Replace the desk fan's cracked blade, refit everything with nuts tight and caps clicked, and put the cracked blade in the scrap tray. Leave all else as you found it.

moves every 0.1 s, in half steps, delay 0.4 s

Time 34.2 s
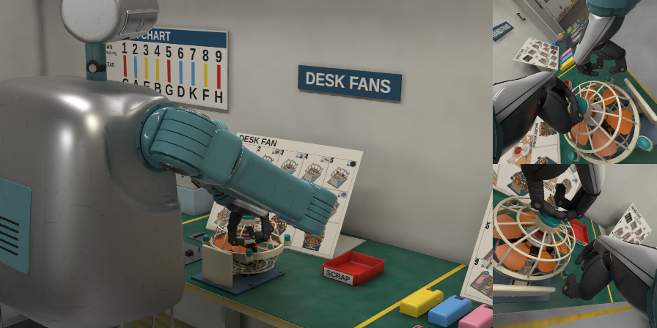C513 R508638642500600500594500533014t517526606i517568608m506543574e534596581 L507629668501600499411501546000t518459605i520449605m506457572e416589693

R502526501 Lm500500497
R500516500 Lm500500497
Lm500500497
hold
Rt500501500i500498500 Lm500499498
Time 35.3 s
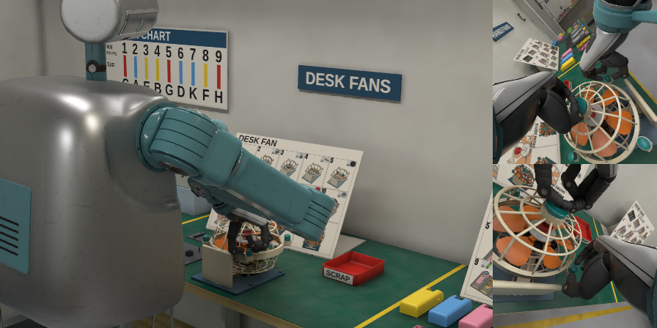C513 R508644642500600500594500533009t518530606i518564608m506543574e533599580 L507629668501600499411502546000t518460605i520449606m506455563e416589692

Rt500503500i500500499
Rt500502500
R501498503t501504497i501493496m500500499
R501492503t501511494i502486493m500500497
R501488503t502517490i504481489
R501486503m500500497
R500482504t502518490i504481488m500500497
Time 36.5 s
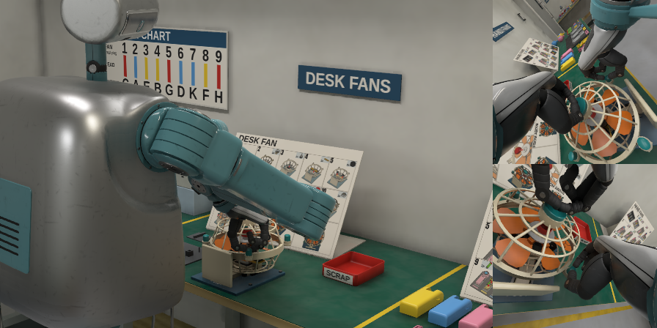C513 R508642643500600499594501533002t518534608i518558609m506543569e533598581 L507628669501600499411502546000t518460605i520450606m506455563e416589693

R502494501m500500497
hold
hold
Ri504479485m500501499
hold
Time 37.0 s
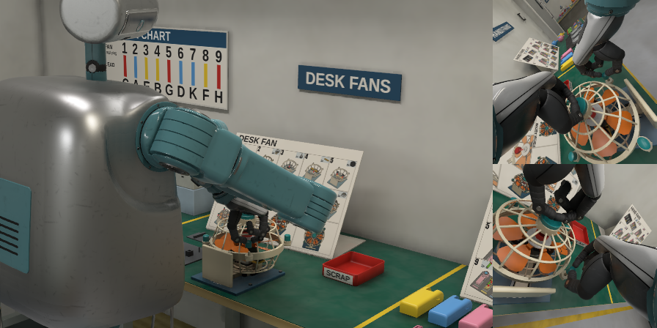C513 R508637643500600500594500533001t518534607i519558610m506544565e534595582 L507629668501600499411502546000t518460605i520450606m506455563e416589692

R501502503
hold
hold
hold
R517506488500498500500t502519488i504480486m500501500
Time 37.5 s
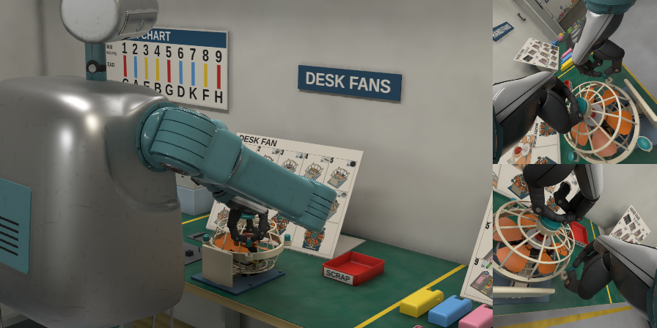C513 R508637643500600500594500533002t518534607i518558610m506544563e534595582 L507629668501600499411502546000t518460605i520450606m506455563e416589693

R530516472500494500500t502516490i504483488
R542540460500490500500t501515491i503484490
R542564460500488500500t501513492i503486491
R534584469499488502500t501512493i503486492e517512438
R521592479499488502500i503487492e506516457
R511580490500490500500t501511494i503488493
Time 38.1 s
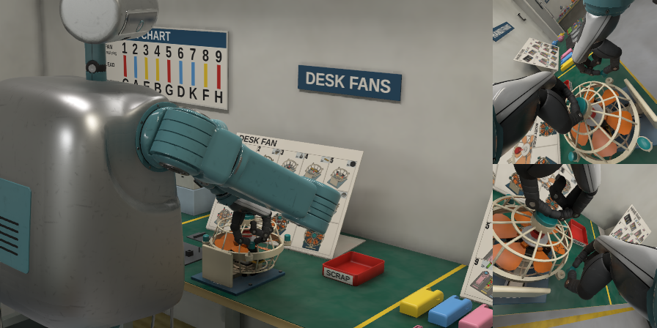C513 R511639640500600500593500536002t518534607i518558609m506545563e538595575 L507629668501600499411502546000t518460605i520450606m506455563e416589693

R506560496500492500500
R502538501
R500524500i497489493
R499514502t502510495
R502508501
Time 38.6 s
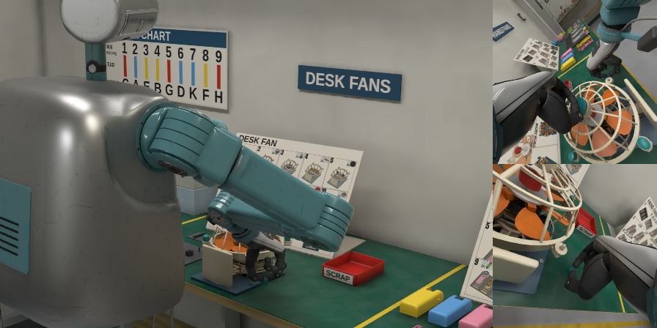C513 R518659633500600500589500545003t518534607i521557610m506545563e539600565 L507629668501600499411502546000t518460605i520450606m506455563e416589693

hold
Ri502490494
hold
hold
Rt501505497i501495497
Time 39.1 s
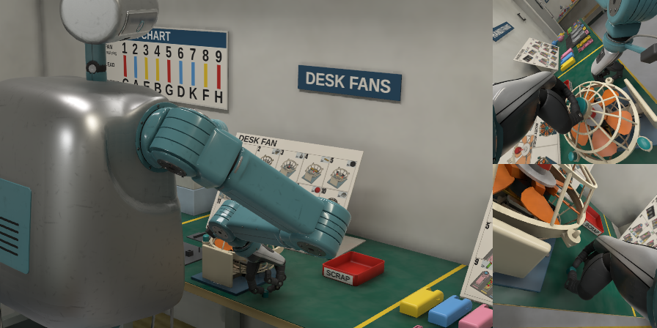C513 R518664633500600500589500546003t518533607i518557609m506545563e539601564 L507629668501600499411502546000t518459605i520450606m506455563e416589693

Rt500500501i500499500
Rt500499500i500501500
Rt500498500i500502500
Rt500497500i500503500
Rt500497500i499504500
Rt499492500i498510499m500499504
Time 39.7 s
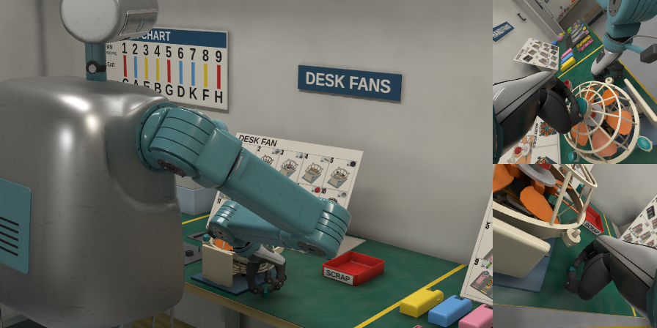C513 R518664633500600500589500546004t518533608i518557609m506545563e539601564 L507629668501600499411502546000t518459605i520450606m506455563e416589693

Rt499494499i499508499m500498507
Rt499498499m500498507
Rm500499507
R501498503m500500505
R501494503
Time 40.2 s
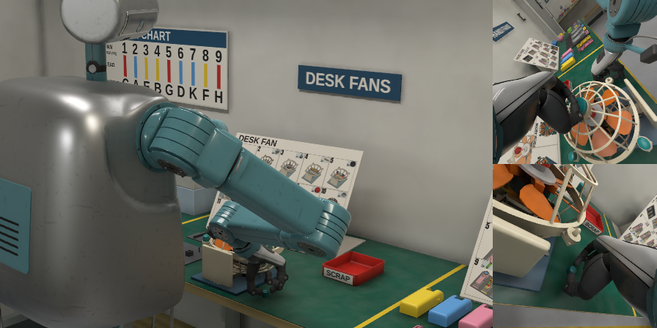C513 R518664633500600500589500546015t517525607i517567608m506544566e539601564 L507629668501600499411502546000t518460605i520450606m506455563e416589693

R500488500
R500482500
R501470503500494500500
R504452506500480500500e522468495
R507434514500466500500e533450491
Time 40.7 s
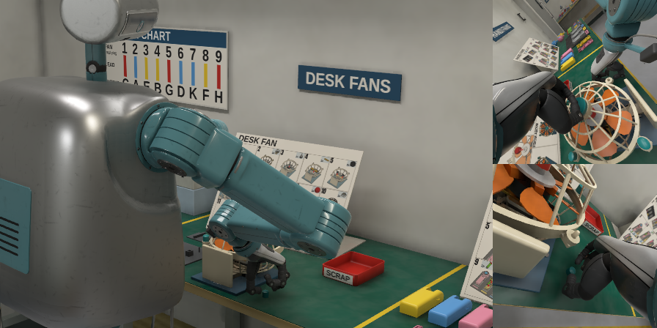C513 R518663633500600500589500546014t517526606i517568608m506543574e539601564 L507629668501600499411502546000t518460605i520450606m506455563e416589693

R513416525500454500500e538436489
R518412543500446500500e536430492
R525418562500442500500
R530434579499442502500
R536452591499442502500
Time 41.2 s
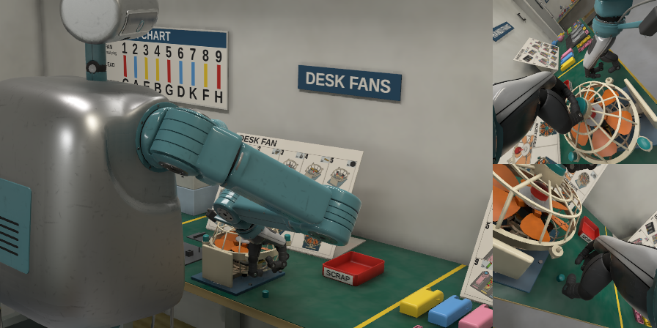C513 R518651635500600500579500561014t517526606i517568608m506543574e543595563 L507629668501600499411502546000t518459605i520450606m506455563e416589693

R537476598499442502500
R539498599500444500500
R534516585502452501500
R525532557502462501500e485498537
R515532531502476501500
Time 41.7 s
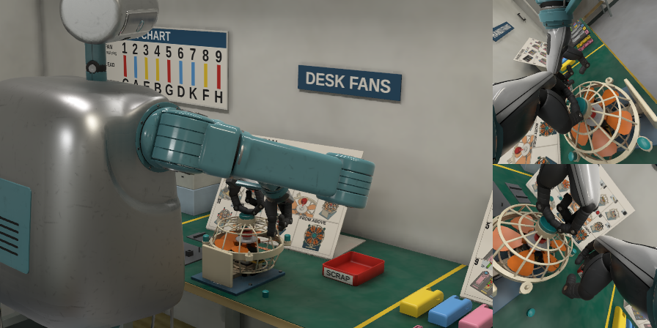C513 R526633656500600499534501594014t517526606i517568608m506543574e549577567 L507629668501600499411502546000t518459605i520450606m506455563e416589693

R508520512502488501500
hold
R502504501
hold
R500504500
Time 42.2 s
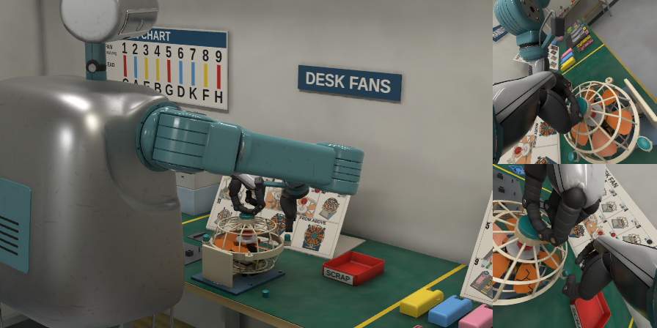C513 R532638669500600500505500600014t517526606i517568608m506543574e546576575 L507629668501600499411502546000t518459605i520450606m506455563e416589692

R502514501
R502526501
R501530503
R500526500
R502516501
hold
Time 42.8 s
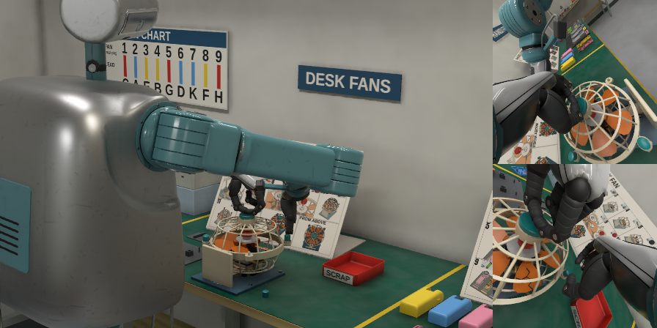C513 R532640669500600500505500600014t517526606i517568608m506543574e546578575 L507629668501600499411502546000t518460605i520450606m506455563e416589692

hold
Rt501502500i501497499
Rt501504500i501495500
Ri501495500
Rt500503500i500495500
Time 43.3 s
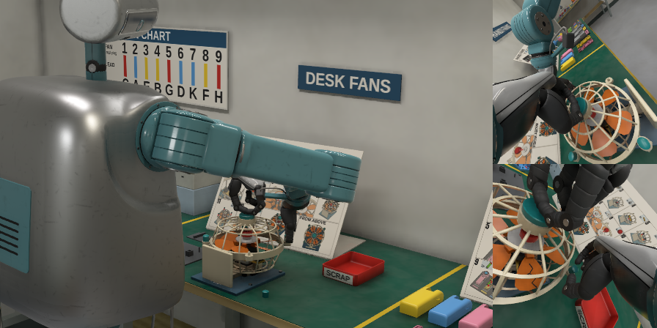C513 R532644669500600500505500600014t517526606i517568608m506543574e545580576 L507629668501600499411502546000t518459605i520450606m506455563e416589692

Rt500502500i500495500
Rt500502500i500495500
Rt500502500i501495500
Rt500503500i500499500
Rt500502499i501496498
Rt501509495i502490494m500500498
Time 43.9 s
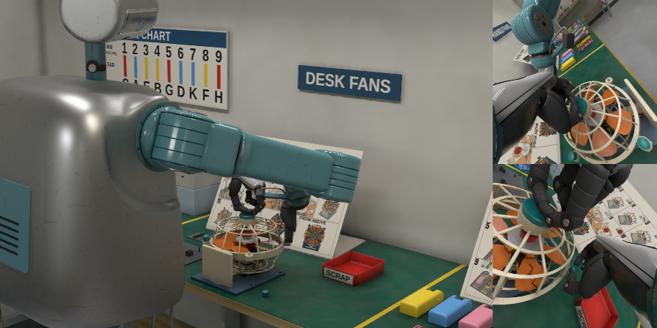C513 R532644669500600500505500600006t518531606i518560608m506543574e545580576 L507629668501600499411502546000t518459605i520450606m506455563e416589692

Rt502515491i503484489m500500497
Rt502517490i503483488m500500497
R500500500t502518490i503481488m500500497
R500496500m500500497
R500490500m500500497
R500486500m500500497
R499482502
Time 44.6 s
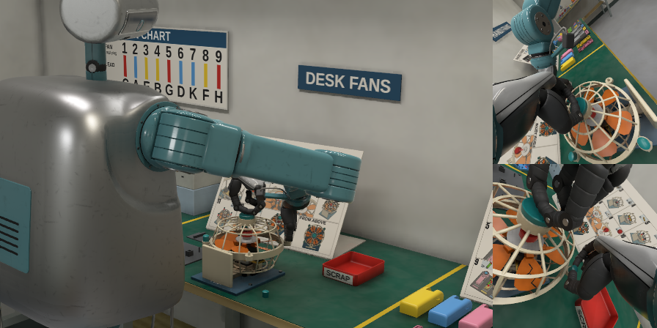C513 R532644669500600500505500600002t518534606i520559608m506543571e545580576 L507629668501600499411502546000t518460605i520450606m506455563e416589692

R500478504m500500497
R500474504
R500472504t503520488i504479485m500500497
R498474504
hold
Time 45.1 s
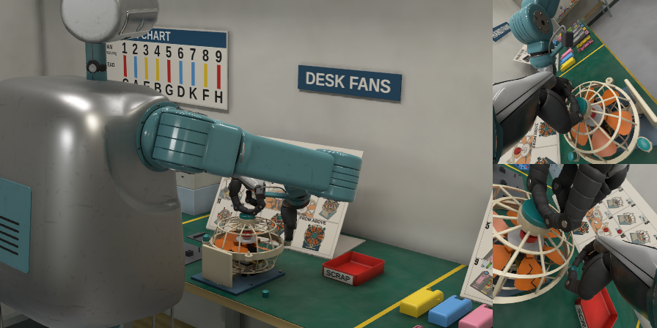C513 R532643669500600499505501600002t518534607i519558610m506543566e545579575 L507629668501600499411502546000t518460605i520450606m506455563e416589692

R501502498t503520487m500502499
hold
hold
hold
R517498492500504500500t502517489i504482487 L496514500t502485491i503513492
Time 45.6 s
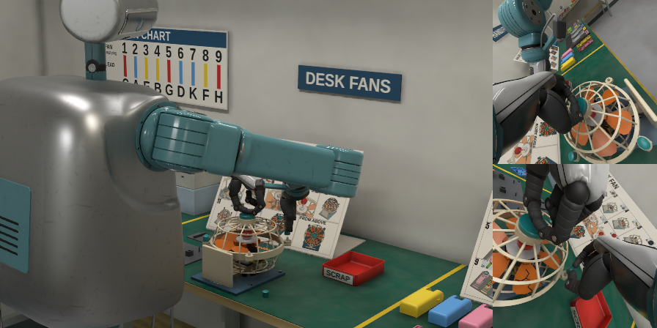C513 R531638669500600501505499600002t517534607i518558610m506544563e546577575 L507629668501600499411502546000t518459605i520450606m506455563e416589692

R532498484500508500500t502515491i504484489 L496504500t502487493i503511494
R544526476500512500500t502513492i503485490 L497494501t501489494i502510495
R545562472498516499500t502512493i503486491e503522479 L497486501t501490495i502509495
R537588477498516499500i503487492e493534490 L500486500t501491495i502509495
R524594487500516500500t501511494i502488492
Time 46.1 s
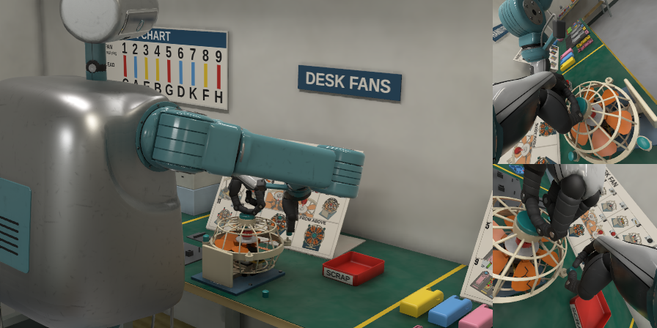C513 R535638667500600500507500600003t517534607i518558610m506545563e547577573 L507628668500600499411501546000t518459605i519449606m506455563e417588693

R510582493500512500500 L500498500i501508495
R504564495501508498500t501510494i502489493 Lt501491496i501508496
R500540500 Lt501492496
R500524500 Li500507496
R502514501 Lt501492496
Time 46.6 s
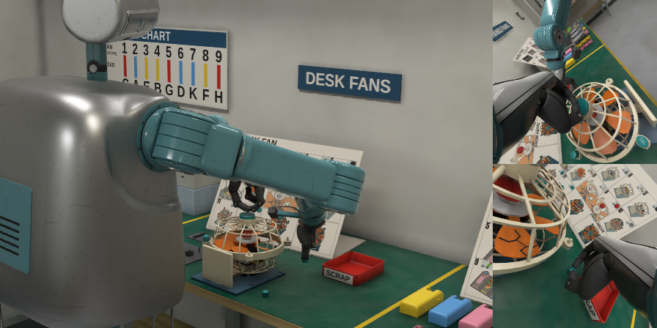C513 R543658663500600499520501598003t517533607i518557610m506545563e545586571 L507626668500600500411500546000t518460606i520450607m506455563e417587693

R502510501
R500508500t501510495
hold
hold
hold
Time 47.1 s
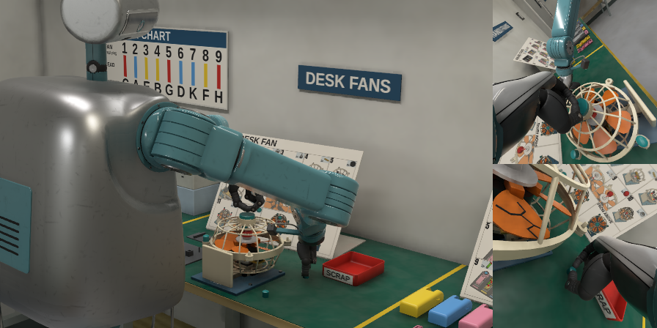C513 R543664663500600500522500598003t517533607i518557610m506545563e543589571 L507626668500600500411500546000t517459606i519450608m506455563e417587693

Rt502507497i502492496 Lt502489494i502509494m500500501
Rt501502499i501497499 Lt503483489i503514489
Rt500499500i500501500 Lt504480486i504517486
hold
Rt499497500i499502500 Lt504482487i504516487
Rt500497500i499503500 Li504516488
Rt500493502i499508500m500499502
Rt500492501i499510498m500499505
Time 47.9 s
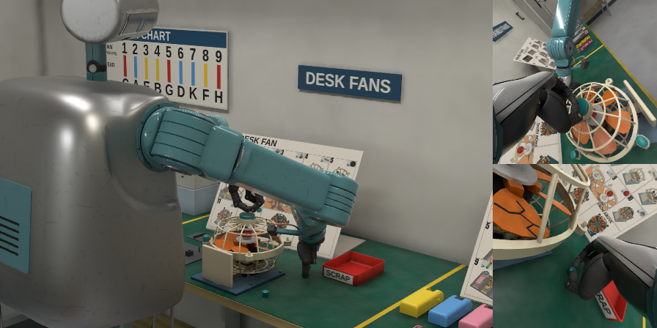C513 R543664663500600500522500598004t517533606i518558609m506545563e543589572 L507626668500600500411500546000t517459606i520450608m506455563e417587693

Rt500496500i499507499m500499506
Rt501500499i500502499m500500506
R500498500m500500506 L500500500
R500494500m500499505 L500492500
R500490500 L500486504500498500500t504482488i504515488
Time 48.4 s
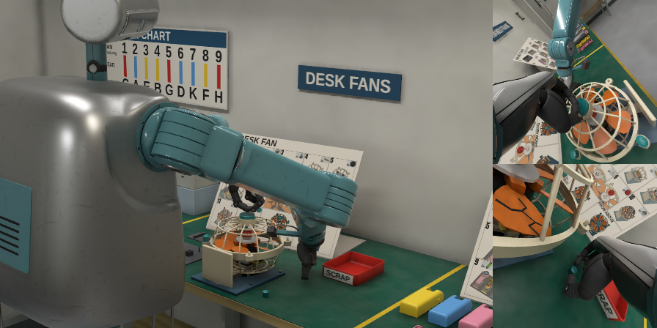C513 R543665663500600500522500598017t516524607i517568608m506544567e543590572 L507626668500600500411500546000t517459606i519450608m506455563e417587693

R500484500m500500502 L499486522500488500500t503489492i502508492m500500502
R500476500 L496494542500474500500t501502498i499494498m500500504e482488511
R497460501500492500500 L496510566500460500500t501513501i498484500m500501506
R493442501500480500500t500502500i500497500 L496528582500450500500t500515501i497484501
R484422502499468502500t500505500i501494500 L495546583500446500500m500500503
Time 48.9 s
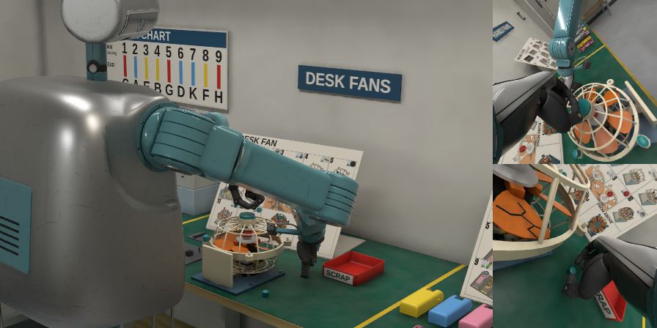C513 R543663663500600500522500598014t517526606i517568608m506543574e543589571 L507624670500600500410500543000t517459606i519450607m506455564e416586694

R472408505499460502500e522438501 L495554574501448498500m500500505
R455404508500458500500i501494500 L495554550501458498500i500499500
R439408510500456500500i500494500 L498546528502468501500
R425418510499456502500t500501500i500494500 L500528511502482501500
R415430512499456502500t500502500i500494500
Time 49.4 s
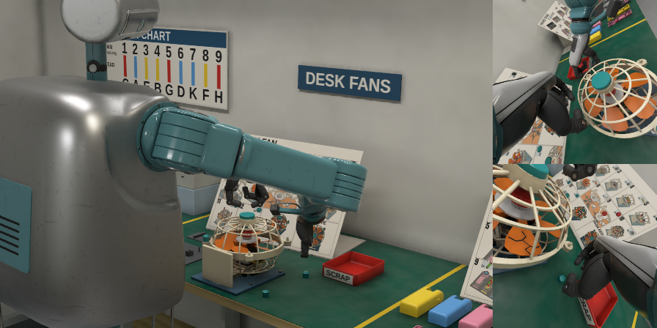C513 R539646663500600500502500600009t517530607i518563608m506544574e548579570 L506632689500600499400500502013t517473606i517433607m506456571e410588695

R408446515499456502500t500503500i501494500
R408460515500460500500t500504500i501494499
R422480513500468500500t500504500
R443498509500476500500t500504500i500498499
R470506504499486502500t500504500
